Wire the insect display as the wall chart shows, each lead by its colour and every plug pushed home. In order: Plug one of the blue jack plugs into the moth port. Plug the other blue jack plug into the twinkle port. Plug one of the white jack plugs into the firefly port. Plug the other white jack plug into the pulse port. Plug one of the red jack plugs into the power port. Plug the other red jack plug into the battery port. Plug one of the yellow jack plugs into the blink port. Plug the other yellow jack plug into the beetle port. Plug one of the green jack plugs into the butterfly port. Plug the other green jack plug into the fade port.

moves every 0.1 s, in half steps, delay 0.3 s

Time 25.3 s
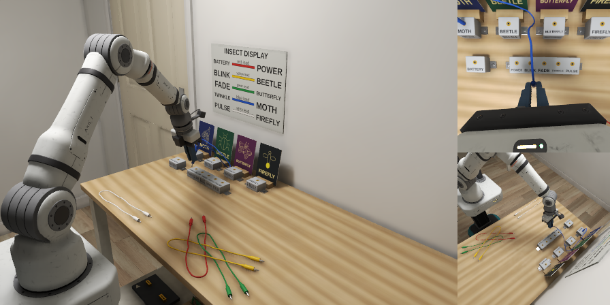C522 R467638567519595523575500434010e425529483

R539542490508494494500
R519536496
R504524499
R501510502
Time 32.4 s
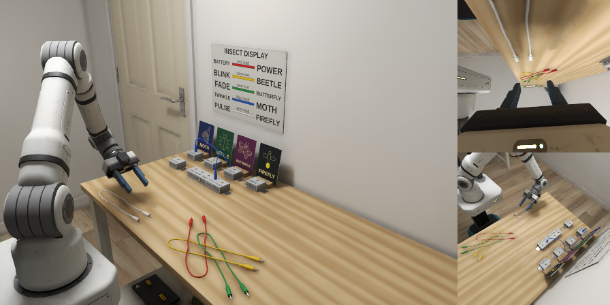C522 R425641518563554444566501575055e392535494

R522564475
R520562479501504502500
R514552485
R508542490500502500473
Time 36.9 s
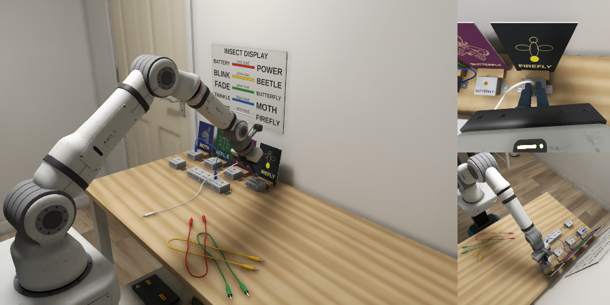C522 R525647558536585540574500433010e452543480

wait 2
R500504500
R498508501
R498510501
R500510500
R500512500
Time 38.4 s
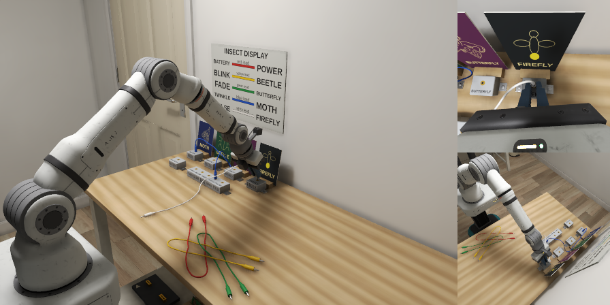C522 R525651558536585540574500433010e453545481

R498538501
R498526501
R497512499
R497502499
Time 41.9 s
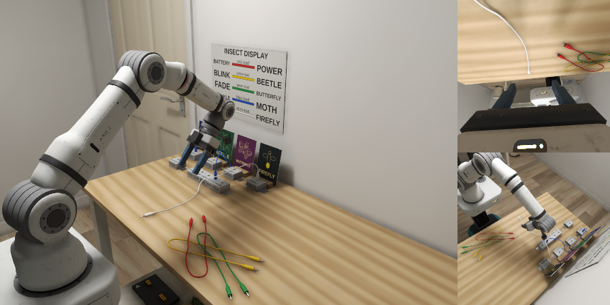C522 R462629526447573458562500422076e444541485

R460510481
R484510491
R496508498498500501500
hold
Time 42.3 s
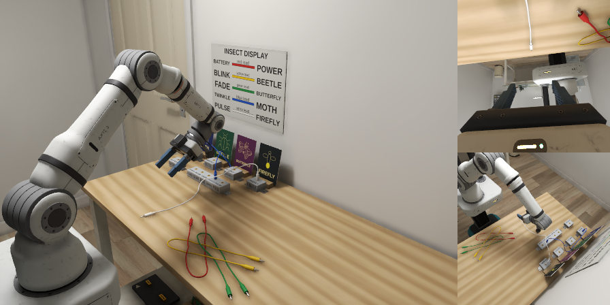C522 R444627519433555450560500420076e441540485

R500500500
hold
hold
hold
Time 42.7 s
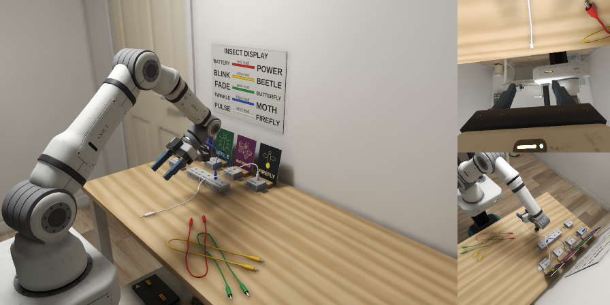C522 R442629518432554450560500420076e441540486

R496510498500500500460
R491522494500500500460
R484540487500502500460
R479554483500502500460
R476562480500502500465
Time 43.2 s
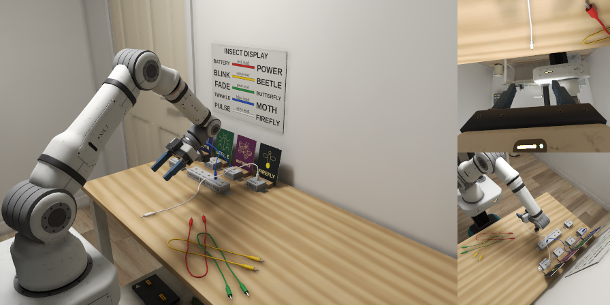C522 R442629517433554450560500420076e441540486

R475564481
R477564482
R479562483500502500500
R481562484
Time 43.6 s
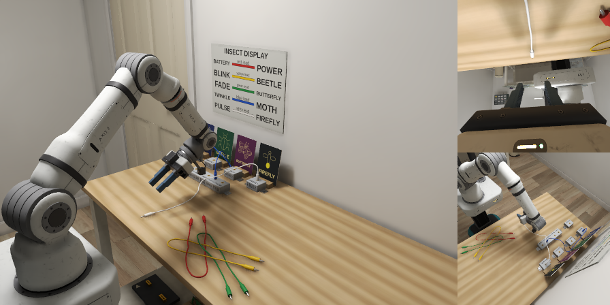C522 R437641514432554451559500419040e441542488

R485560489
R489552491502500499500
R494538495502500499473
R498522497
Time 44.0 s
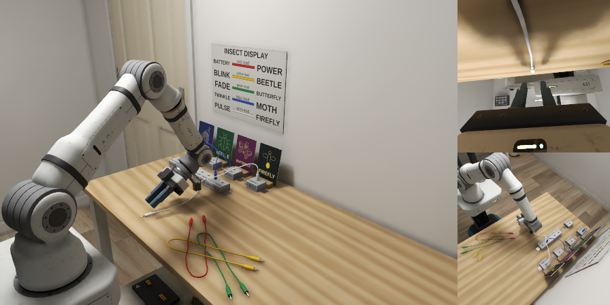C522 R433654510431554451558500419027e443548491

R500510500
R500504500
hold
hold
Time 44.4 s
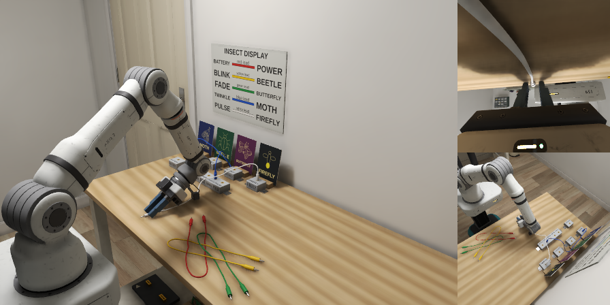C522 R432661509431554451558500419017e444552494

R498502501
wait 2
R498488501
R501470502502500499500
R513442508505498494500
R529426517510496486500
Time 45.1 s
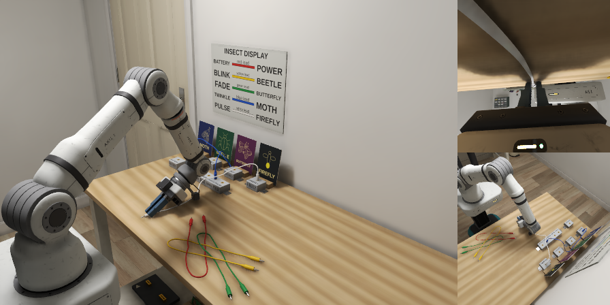C522 R432661509431554451558500419010e444552494

R549432532521492471500
R567448544532488458500
R578464553541486450500
R580476556544486448500
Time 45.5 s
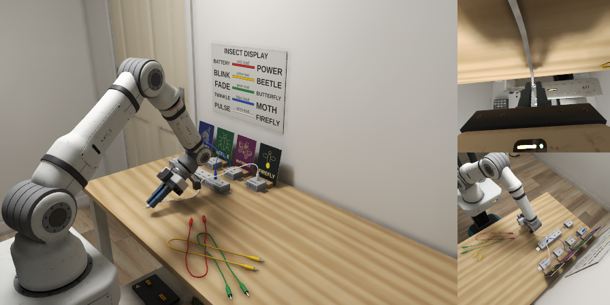C522 R435651511435559452559501419010e441544489

R581484558544486448500
R585488560547484448500
R585488563548484450500
R584486561549484451500
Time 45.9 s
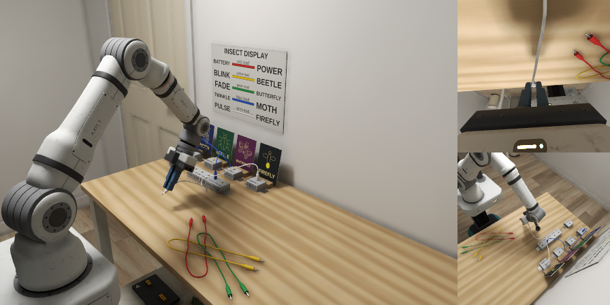C522 R450643521462586467566501425010e435531481

R582486562550486453500
R583486564553486454500
R584490566553486456500
R582496562550486460500
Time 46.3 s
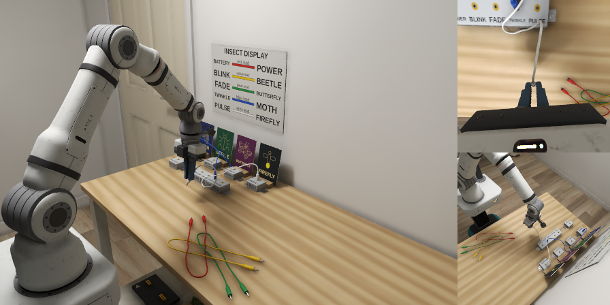C522 R467641534497600496574500433010e430524474

R573514556538490471500
R559530547525492480500
R538540530513496491500
R517538515
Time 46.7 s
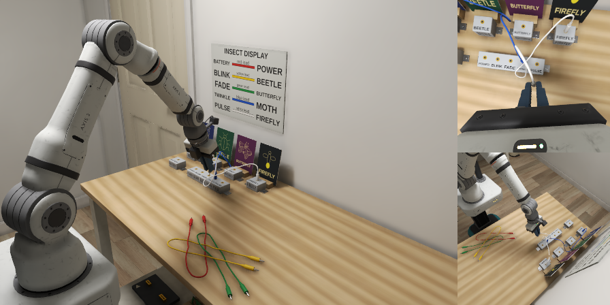C522 R482638545522593528580500440010e431522470

R505526504502500499500
R501514502
hold
R499502498
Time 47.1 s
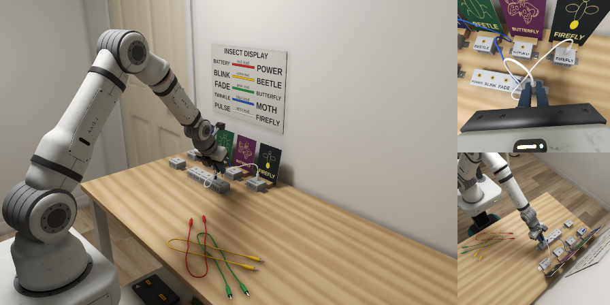C522 R492645554530585544583500444010e437528475

hold
hold
R500500500
hold
hold
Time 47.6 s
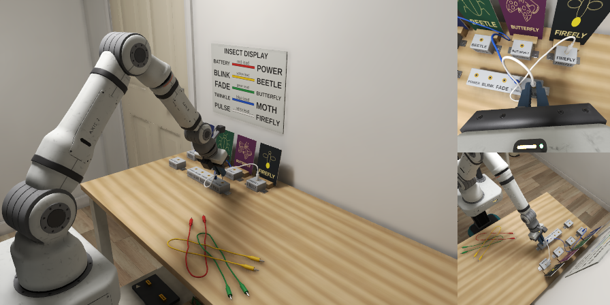C522 R492647554531584544583499444010e437529476

R498508501
R498514501
R498516501
R500514500
R500512500
R500512500
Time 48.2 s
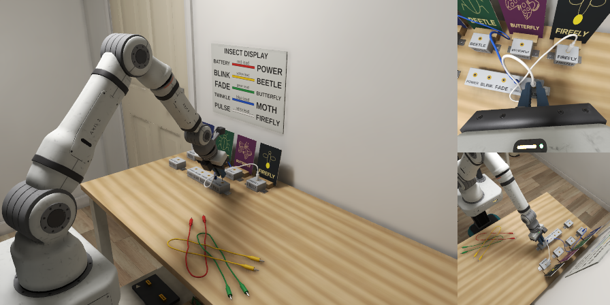C522 R492649554531584544583499444010e438530477

hold
hold
hold
R498510501
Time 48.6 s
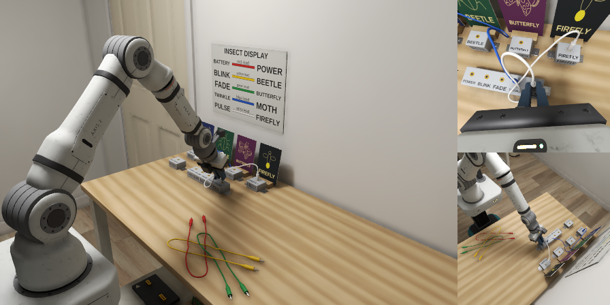C522 R492651554531584544583499444010e438531478

R498520501
R498530501
R498534501
R498534501
R498522501
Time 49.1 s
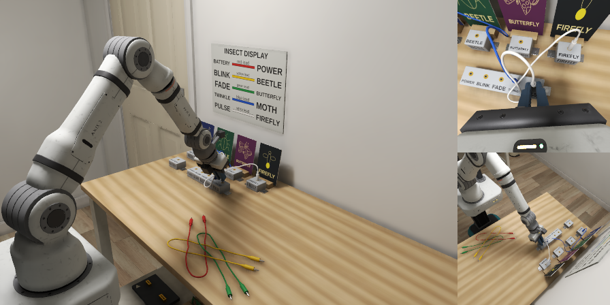C522 R492652554531584545583499444010e439532479

R499510498
R499502498
R499500498
hold
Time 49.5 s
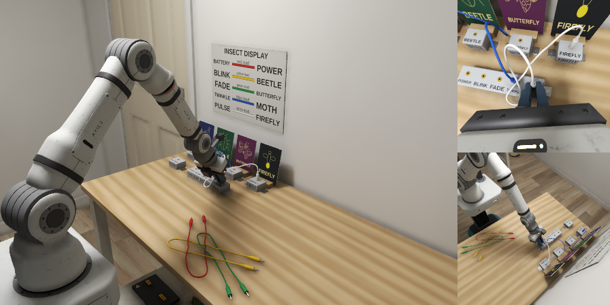C522 R492654554532583546583499444010e439533480

hold
R499500498500500500513
hold
hold
hold
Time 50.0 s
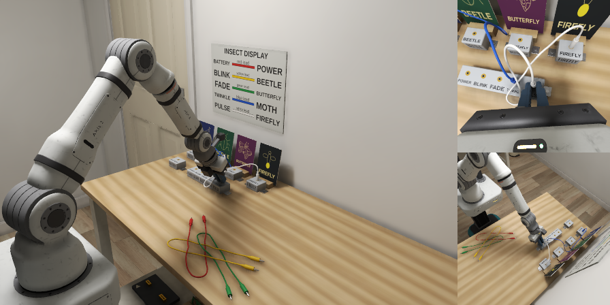C522 R492654555531584545583499444010e439533479

hold
hold
R500500500
hold
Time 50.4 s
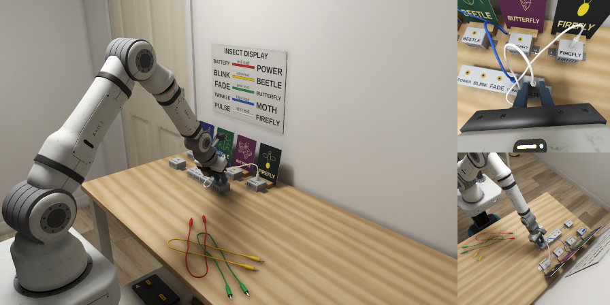C522 R492654554531584545583499444023e439533479

hold
R497488495
R492472488501502502500
R486454469502508503500
R482446449502516510500
R482456439502530523500
R485470440503542537532
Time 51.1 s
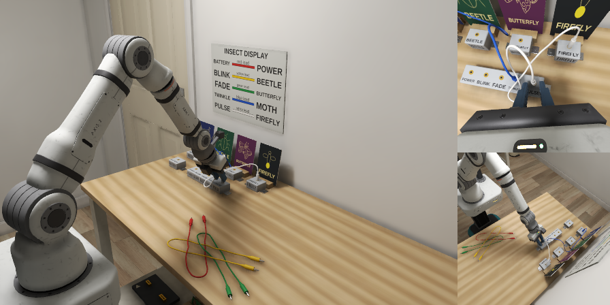C522 R491650553531584545582500443023e438531478

R486486444504550544500
R486490449503550547500
R487494450503548547500
R490494454506548547500
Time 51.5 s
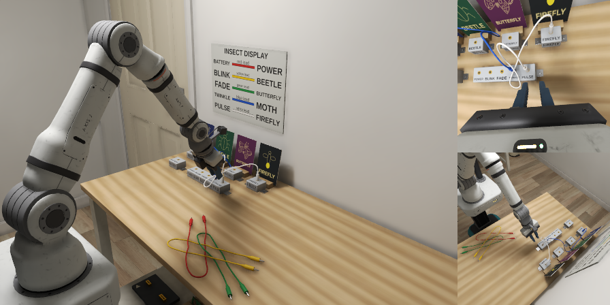C522 R488642541525588540565515426024e434522468

R488496455509548548500
R488496457509548548500
R489496459509546548500
R489496459510546549500
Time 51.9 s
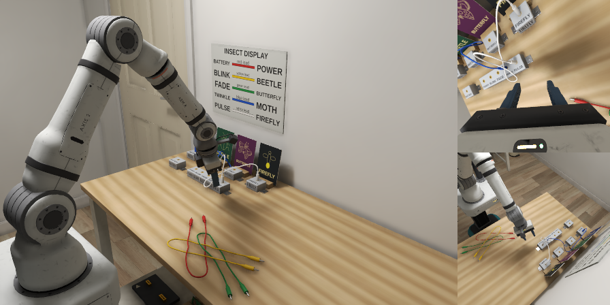C522 R485641531508593537527534410055e436520462

R492496460511544548500
R493496461511544548500
R491496462511544548500
R489496464514546549500
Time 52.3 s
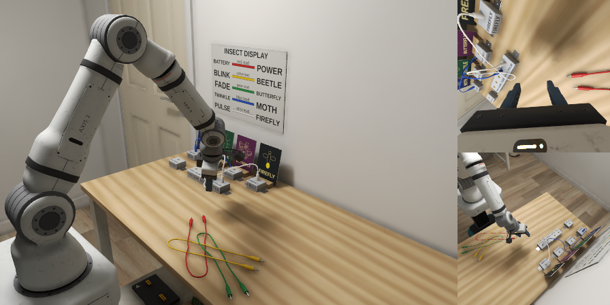C522 R483640522490590543483541411055e440519457

R492494464516544547500
R493496466516544547500
R496496466516544547500
R495496465517544546500
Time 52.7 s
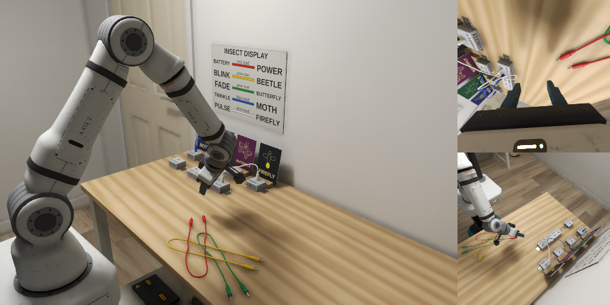C522 R481639515477579557443536427055e445519451

R495496457516544545500
R496500452515542543500
R495508450508532533500
R494516456503522522500
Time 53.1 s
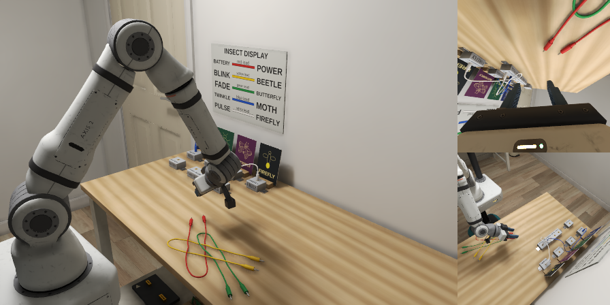C522 R480638508474563573414519453055e451521446

R495518475501510512500
R497514492
R498508501498500501500
hold
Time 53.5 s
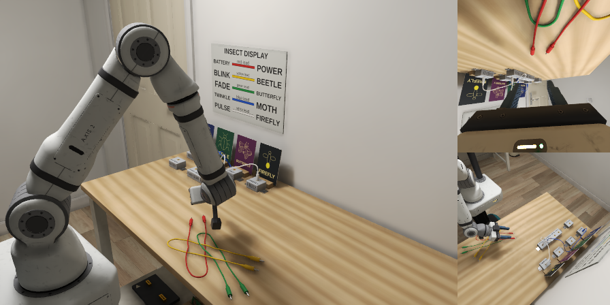C522 R479640498478554581404501473055e456523440

R500500500
hold
R500502500500500500472
R497510502
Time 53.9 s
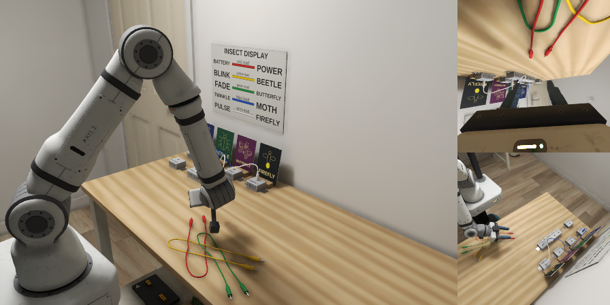C522 R478641498478554581404500474055e457524440

R497524507500504500500
R498542511500510500500
R496556515499514498500
R496564515499514498500
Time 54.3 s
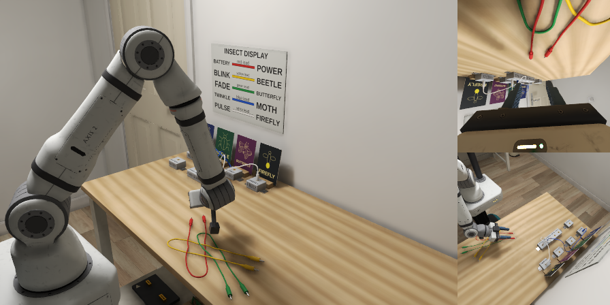C522 R478643499478554581404500474046e458524440

R497562514498510501500
R500552510
R499538506500502500473
R499522503
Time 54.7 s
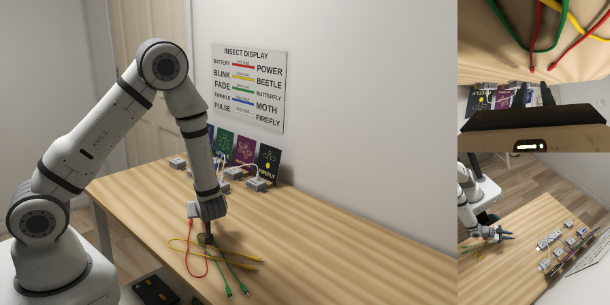C522 R478654502485555583402501482027e464531445

R498510501
hold
R503502501
hold
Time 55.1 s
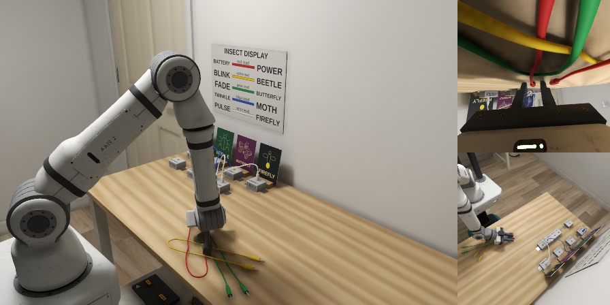C522 R478661503486554583401500484023e469537448

hold
hold
R501488502
R501472504499500498500
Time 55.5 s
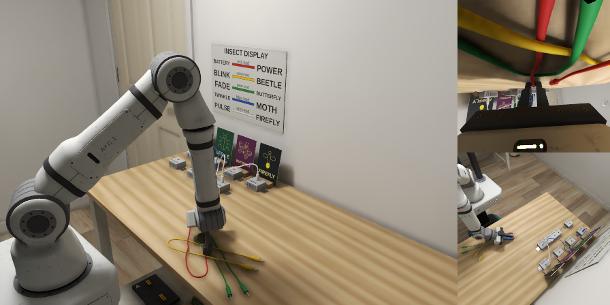C522 R477661503486554583401500484010e469538448

R494444516496494498500
R489424530489486498500
R483430549479472495500
R477448562469458490500
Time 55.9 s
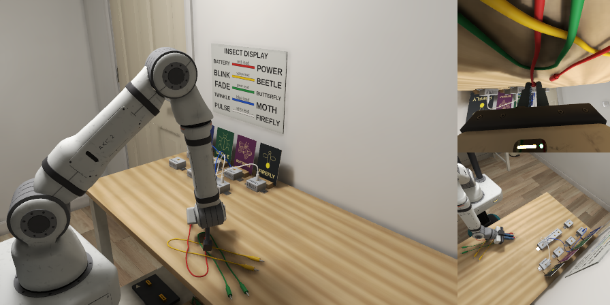C522 R477658503486555582401500483010e467535448

R478470566464448486500
R482480561461446483500
R483490556464446479500
R484492557466446475500
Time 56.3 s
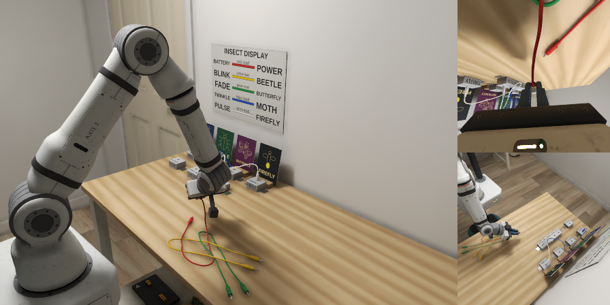C522 R474645514473569567408501461010e453524450

R485494559470444470500
R488494560473444468500
R489496558476444465500
R490494560477446463500
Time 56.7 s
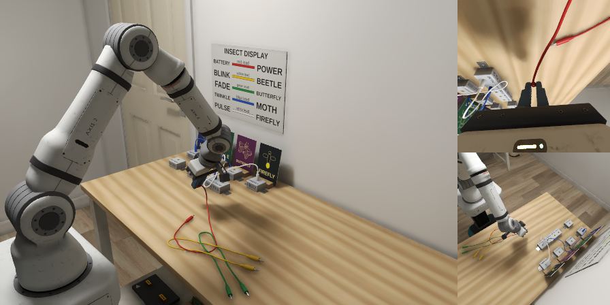C522 R470643526465587535429500429010e445523461

R493492563482446459500
R494492565486446459500
R497490566492444460500
R496490568495444457500
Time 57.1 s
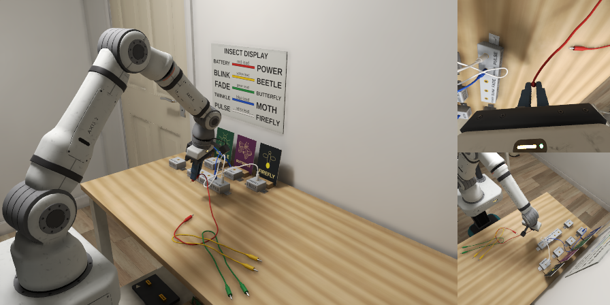C522 R468642538480598507462499407010e438527473

R496488571499444457500
R495488574502446457500
R495490574508446458500
R494490579512446458500
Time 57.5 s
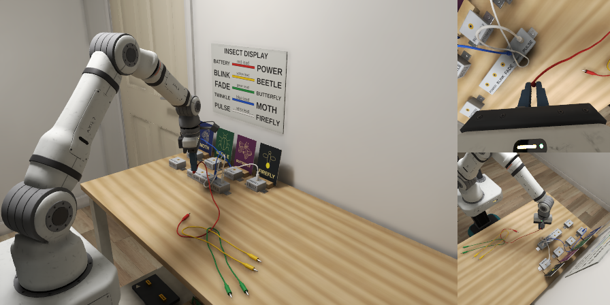C522 R468640550505600499496499400010e429530482

R491494586515448463500
R489500590516452467500
R492518583515462475500
R495532569510476483500
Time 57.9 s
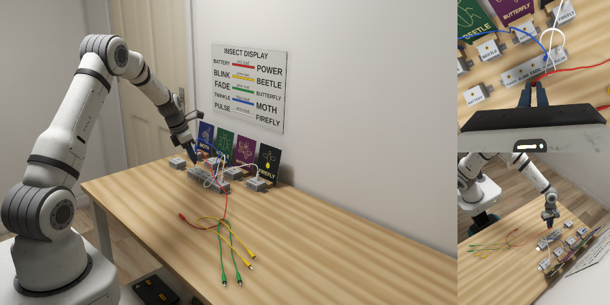C522 R467638568535593514539499408010e421531486

R499540544
R502538520503496498500
R503524505
R502512499
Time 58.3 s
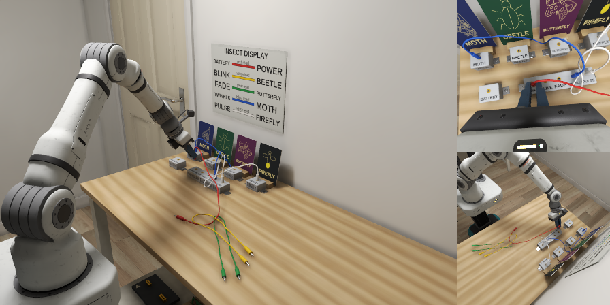C522 R465642584544585530559498419010e418536493

R502504499
hold
hold
hold
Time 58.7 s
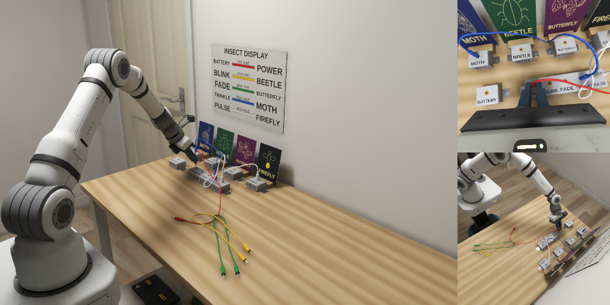C522 R465647586544584531559499420010e419540496

R500500500
hold
hold
R500506500
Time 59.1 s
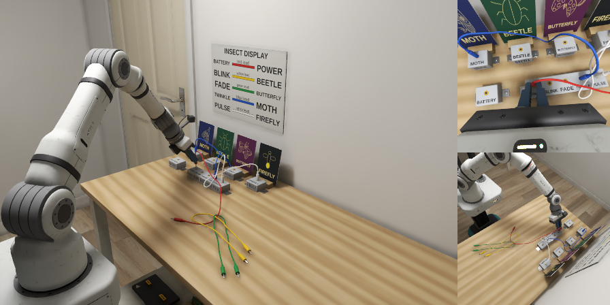C522 R465647585544584531559499420010e419540496

R500512500
R500514500
R500512500
R500512500
R500510500
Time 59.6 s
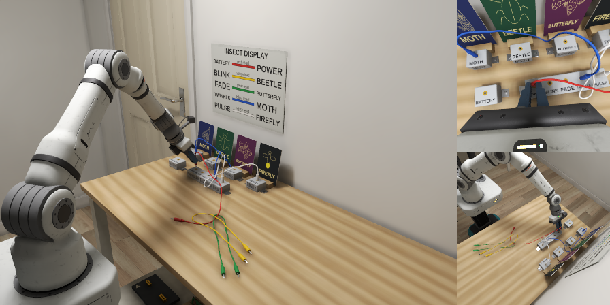C522 R465648586544584531559499420010e419541497

R500506500
hold
hold
R500512500
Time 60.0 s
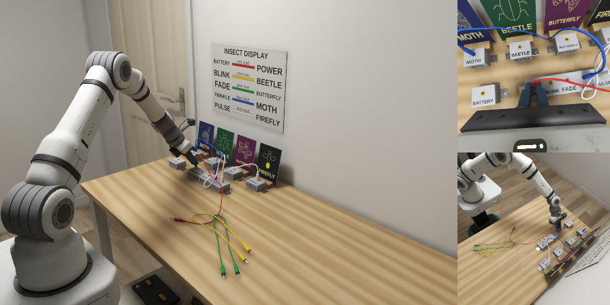C522 R465650586544584531559499420010e419542497

R500520500
R500532500
R500538500498500501500
R500538500
R500526500
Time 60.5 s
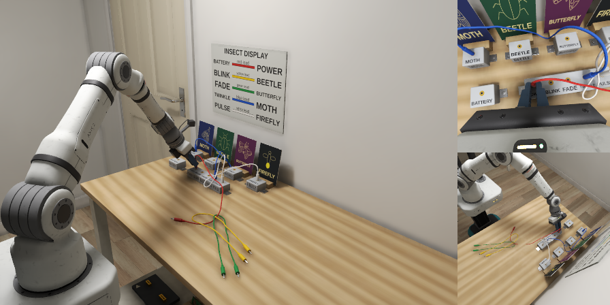C522 R465651586544584532559499420010e420543498

R499514498
R499502498
R499500498
hold
